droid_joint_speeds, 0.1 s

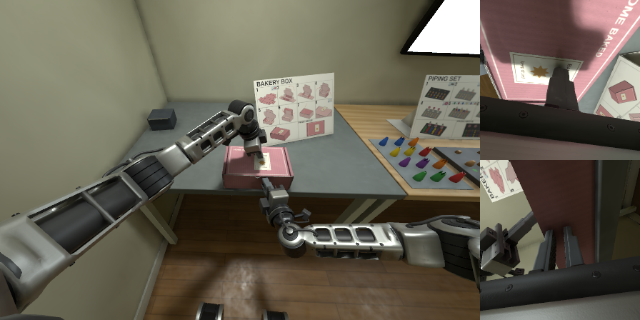R joints 50 33 -104 108 -40 -69 19, 468 -50 849, 94 26 -21, -21 -1 -98, 13. L joints 60 3 -51 60 52 -80 -47, 576 -27 885, 19 -33 -92, 98 6 18, 0. Torso joints 421. Base. Camera 121 8 1297, 71 7 -70, 9 -100 0

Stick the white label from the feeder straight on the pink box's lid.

[0.00, 0.00, 0.00, 0.00, 0.00, 0.00, 0.00, 0.88, -0.17, 0.14, -0.03, 0.47, -0.06, -0.12, 0.24, 1.00, 0.000, 0.000, 0.000, 0.00]
